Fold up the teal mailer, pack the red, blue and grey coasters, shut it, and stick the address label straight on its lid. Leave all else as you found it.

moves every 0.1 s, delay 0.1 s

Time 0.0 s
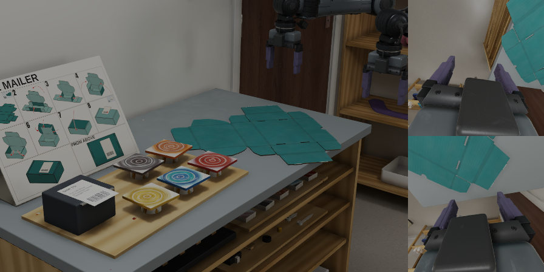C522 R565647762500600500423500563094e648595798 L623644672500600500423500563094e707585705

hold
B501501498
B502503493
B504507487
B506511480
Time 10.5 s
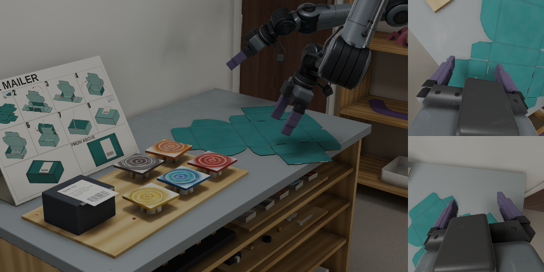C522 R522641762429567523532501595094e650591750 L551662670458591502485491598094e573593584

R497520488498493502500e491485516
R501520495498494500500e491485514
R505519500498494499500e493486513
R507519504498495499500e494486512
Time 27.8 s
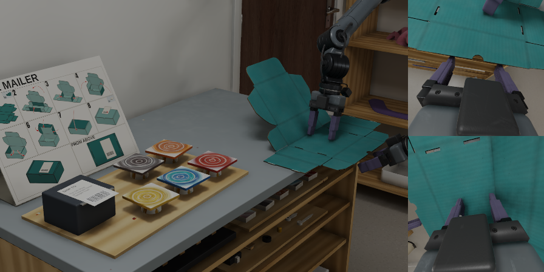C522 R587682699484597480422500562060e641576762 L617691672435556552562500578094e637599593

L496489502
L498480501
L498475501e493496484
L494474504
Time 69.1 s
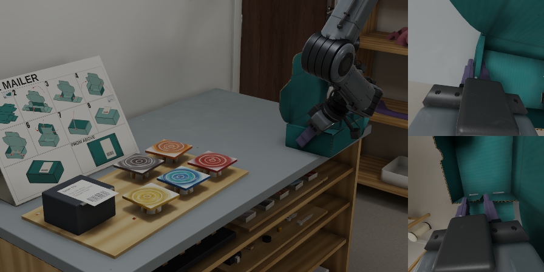C522 R608667712501594467420520556035e657568779 L569678677451579538561500579014e565592590

R502499502 L500509499500500500493
R502496503500500500512 L501506500
R501494503
R500490502500502499500 L500503500
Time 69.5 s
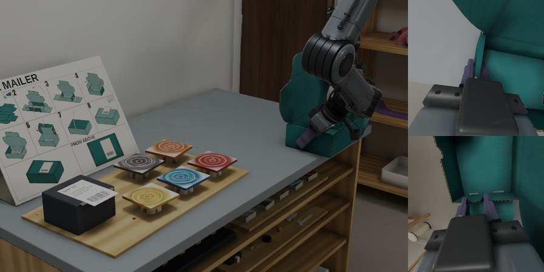C522 R608667713501594467420520556036e658568779 L569678677452579537561500579014e565592590

R504472499496512497500
R507454498491524496506e530485519
R512453505489529495500e542482522
R513460511488529495500
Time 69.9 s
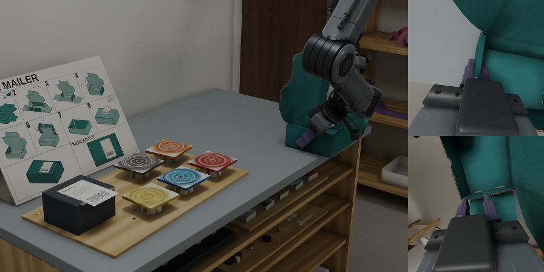C522 R610655713497592461432527569036e665563784 L569678677452579538561500579013e565592590

R513471517488529494493
R512481520488530494485
R511492521488530494500
R510501522488529495491
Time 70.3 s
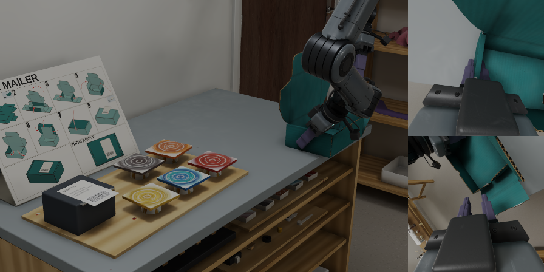C522 R615641719484585450471544585027e687557790 L569678677452579538561500579013e565592590

R508506523489529495500
R508509523489529495492
R508512524489530495500
R508516527489529495491
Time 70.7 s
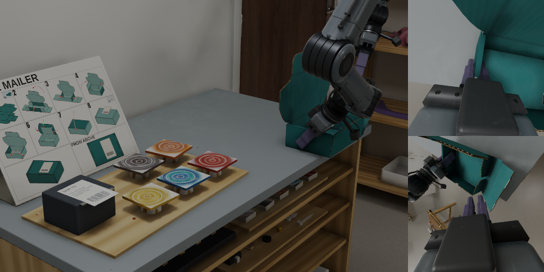C522 R619643729467578447512560579009e705555788 L569678677452579538561500579013e565592590

R509525533491524496500e518498495
R508534536493518497500e507503496
R500542519496510498500e492518495
R491545499e480529493
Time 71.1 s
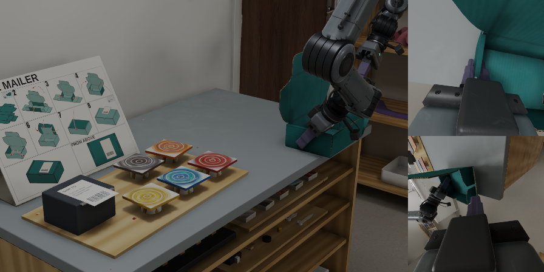C522 R623653743453573451543568560000e713554786 L569678677451579538561500579013e565592590

R491529493e484521495
R498510498
hold
hold
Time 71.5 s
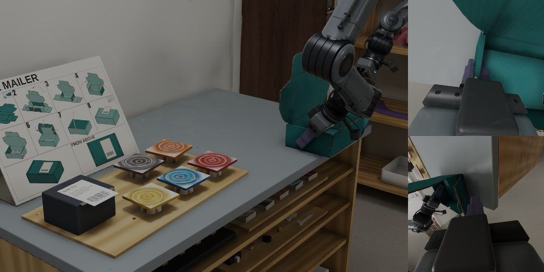C522 R620666743452573451545568558000e708562784 L569678677451579537561500579013e565592590

R496496494501501500510
R491492489503501499518
R490488487508503498500
R490485488514505497533
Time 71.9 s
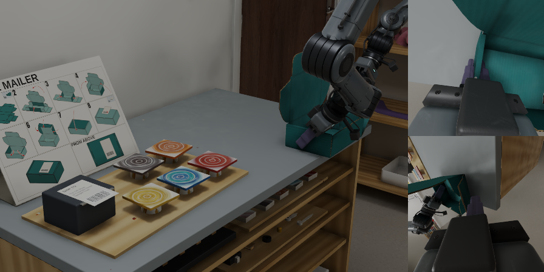C522 R618664740452574453546567559000e707563784 L569678677452579538561500579013e565592590

R492485488517505497500
R490486487517505497540
R490488486517505497527
R489490485518504498528
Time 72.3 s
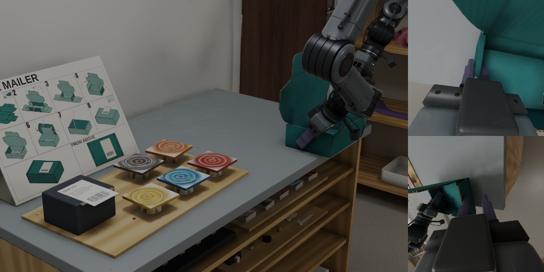C522 R613657734453586479554547570044e704565784 L569678677452579538561500579013e565592590

R489492484518503498500e474518494
R489494484517503498500e470520492
R488496484512502499500e473519490
R489499483507501499500e477517489
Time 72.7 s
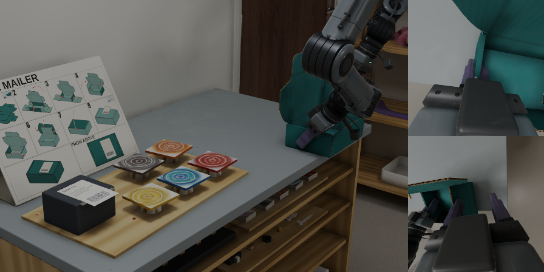C522 R608654728455589501559528576065e695571782 L569678677452579538561500579013e565592590

R489502484505501499500e478516488
R489506484504500499500e478516487
R490510485504500499500e479514488
R491514486505500500500
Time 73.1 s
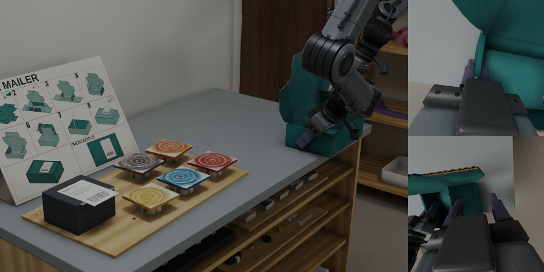C522 R603655722457589510560520577064e686578777 L569678677452579538561499579013e565592590

R492517488506500501500
R493518490506501502500
R494518491507501502500
R496519493509500502490
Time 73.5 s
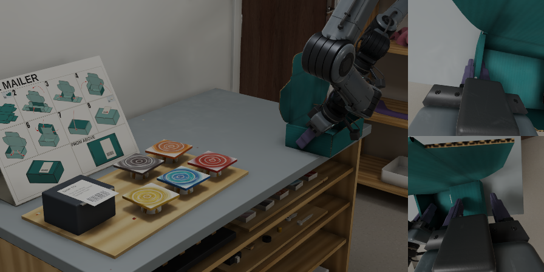C522 R599661717456588519561514578064e674581774 L569678677452579538561500579013e565592590

R499521498510500502500
R502521502511500502465
R505519506510500502500
R507520508507500502500
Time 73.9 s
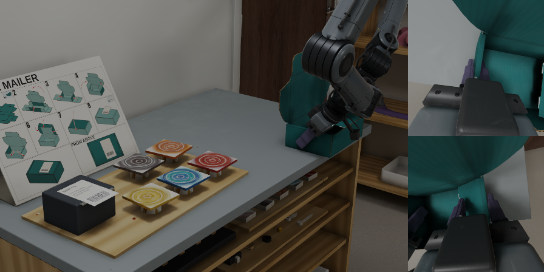C522 R598669716453581534561502579039e655579768 L569678677451579537561500579013e565592590

R505523506503500502500
R503516504
R503507505
R505507506500500499491
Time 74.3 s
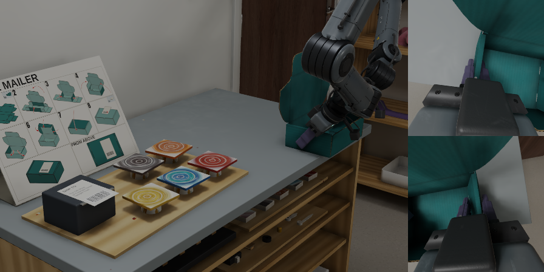C522 R600675717451578538561500579030e650579766 L569678677452579538561500579013e565592590

R505505506502500497500
R506503506505500496482
R506503506506501495500
R505503506507501494490 L500503499500500501500
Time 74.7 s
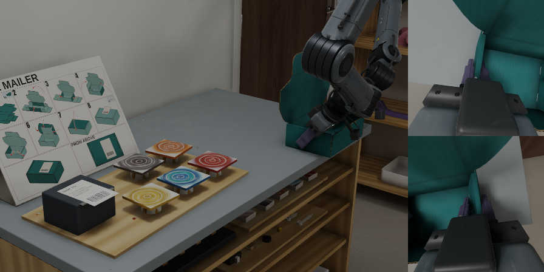C522 R600676718451578538561500579024e651579766 L569679677452579538561500579013e565592590

R503502502506500495492
R502501502506500495492
R502501501
R501501500502501498500
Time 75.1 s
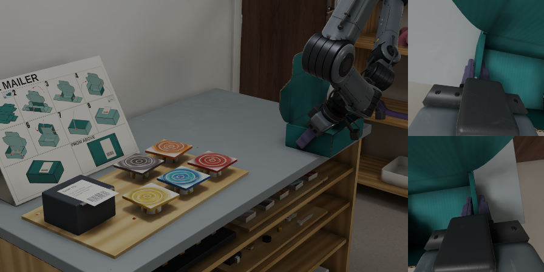C522 R601676719455578543560491579017e653582765 L569679677452579537561500579013e565592590

R500502499496501503500
R500502498492500506500
R500502499495500503500
hold
